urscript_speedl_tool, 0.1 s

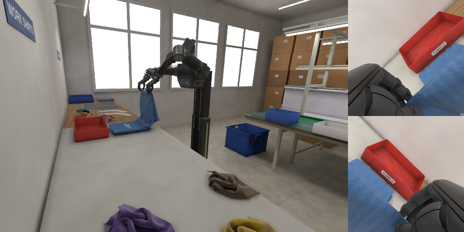R -314 164 1686, 0 100 0, -86 0 -51, 2, tips 14 34 103, 18 49 106, 3 48 105, -11 44 103, -24 44 92. L -210 165 1505, 0 100 -1, 86 0 51, 2, tips 17 -34 103, 18 -50 106, 3 -47 105, -11 -42 103, -23 -44 92. Base. Camera 514, 1 24 97, 100 -3 0

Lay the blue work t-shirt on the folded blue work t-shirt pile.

speedl(in_tool([0.007, 0.066, 0.031, 0.00, 0.00, 0.00]), a=5) # right
rq_move(255) # right
set_thumb([0.000, 0.000, 0.000]) # right
set_index([0.000, 0.000, 0.000]) # right
set_middle([0.000, 0.000, 0.000]) # right
set_ring([0.000, 0.000, 0.000]) # right
set_little([0.000, 0.000, 0.000]) # right
speedl(in_tool([0.005, -0.061, 0.047, -0.01, 0.06, -0.01]), a=5) # left
rq_move(255) # left
set_thumb([0.000, 0.000, 0.000]) # left
set_index([0.000, 0.000, 0.000]) # left
set_middle([0.000, 0.000, 0.000]) # left
set_ring([0.000, 0.000, 0.000]) # left
set_little([0.000, 0.000, 0.000]) # left
set_base([0.000, 0.000, 0.00])
